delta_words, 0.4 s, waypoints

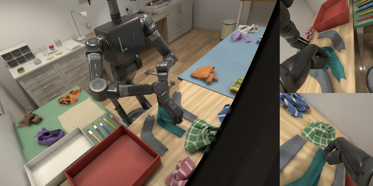R 85 735 599, -1 100 1, 68 1 -73, 0, tips 16 41 123, 21 56 125, 4 56 125, -12 51 122, -27 53 109. L 15 734 760, 0 100 0, 20 0 98, 0, tips 14 -55 119, 23 -59 126, 3 -56 126, -12 -49 122, -28 -51 109. Base. Camera 1619, -11 64 76, 99 17 0

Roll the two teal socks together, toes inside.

R left 7 down 7 near 11 tipaway 0 open 1t501510496i500492497m500497499r500500500l500500500 L left 8 down 8 near 9 tipaway 0t506479486i496523489m502512494r500500500l500500500 B500500500
